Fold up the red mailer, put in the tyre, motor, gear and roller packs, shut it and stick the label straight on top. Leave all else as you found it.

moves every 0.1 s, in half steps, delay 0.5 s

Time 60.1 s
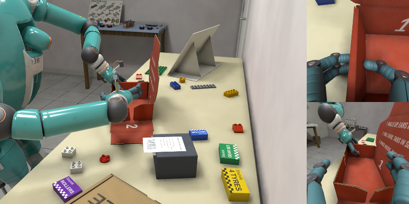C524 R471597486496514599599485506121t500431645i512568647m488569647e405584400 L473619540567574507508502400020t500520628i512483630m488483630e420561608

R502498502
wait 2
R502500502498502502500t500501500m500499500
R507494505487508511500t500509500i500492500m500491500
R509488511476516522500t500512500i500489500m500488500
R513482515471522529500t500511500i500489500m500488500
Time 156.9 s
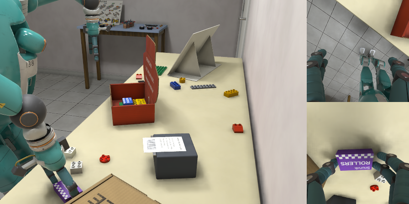C524 R445622386517597517433499575076t500449646i512548646m488536647e386512357 L433583568500600500529500404126t500575645i512426647m488426647e387513627

Rt500510499i500491500m500493498
Rt500509499i500492500m500489498
Ri500492500m500487498
Rt500508500m500485498
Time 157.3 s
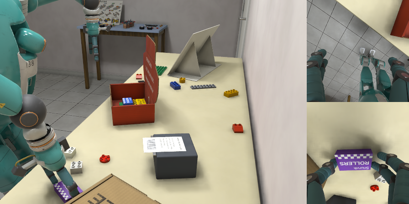C524 R445622386517597516433499575074t500451646i512548646m488536647e386512357 L433583568500600500529500404126t500575645i512426647m488426647e387513627

Ri500495500
hold
Rt500509499i500497500m500487498
R502498498
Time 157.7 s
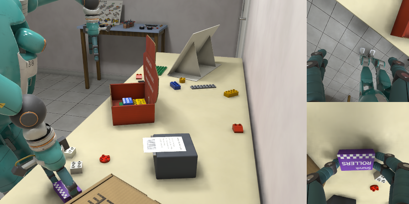C524 R445622386517597516434499575068t500454645i512542646m488537647e386512357 L433583568500600500529500404126t500575645i512426647m488426647e387513627

R502464498
R502418500t500508500i500497500m500488499
R505394510
R512398525500502500500
R529424549500508500500
R545454574500512500500
R555480589500512500500
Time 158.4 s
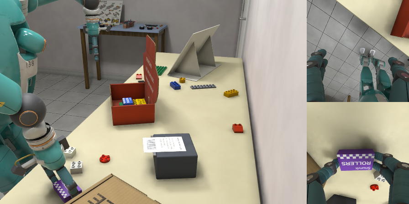C524 R446617386518597516434500575067t500454645i512540646m488537647e384506359 L433583568500600500529500404126t500575645i512426647m488426647e387513627

R557490595502512500500
R557496595502514500500
R557496595500514500500e586588516
R557496595500514500500e591578531
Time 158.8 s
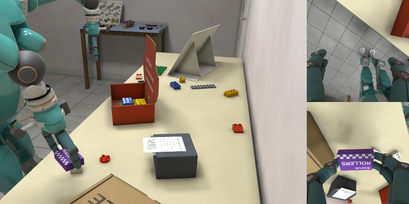C524 R450598393519597515436500577067t500454645i512539646m488537647e383501360 L433583569500600500529500404126t500575645i512426647m488426647e387513627

R557496595500514500500
R557496595500514498500
R554502597500512500500
R556496597502512500500
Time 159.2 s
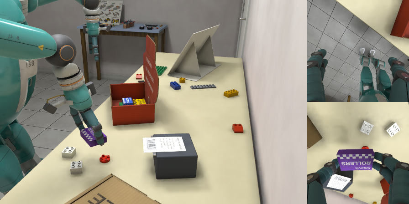C524 R462596414520597514444500583067t500454645i512539646m488537647e399520360 L433583568500600500529500404126t500575645i512426647m488426647e388513627

R553496595500514500500
R544500600500514498500
R532500605500514498500
R518504607500514500500
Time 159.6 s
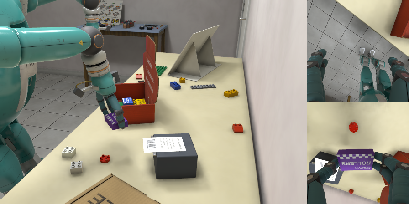C524 R476595437521597511454500589067t500454645i512539646m488537647e418535371 L433583568500600500529500404126t500575645i512426647m488426647e387513627

R508506608500512500500
R500508608502512500500
R499506611502514500500
R497506611500514498500
